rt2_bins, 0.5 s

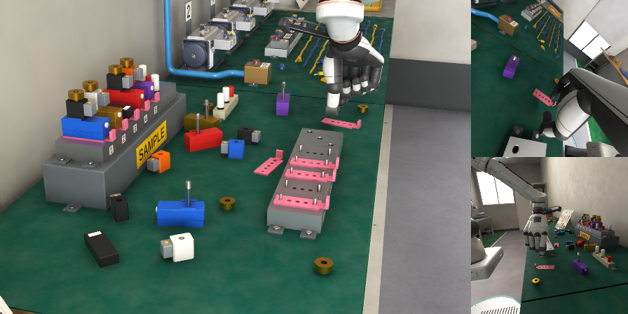R 474 -139 50, -1 0 -100, -17 -99 0, 20, tips 24 37 155, 24 96 156, 9 61 105, -14 58 94, -30 56 84. Base. Camera 350 1157 517, 24 -88 -41, -96 -27 2

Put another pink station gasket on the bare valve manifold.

0 127 96 111 128 128 122 218 128 128 128 128 128 128 128 128 128 128 128 128 128 128 128 128 128 128
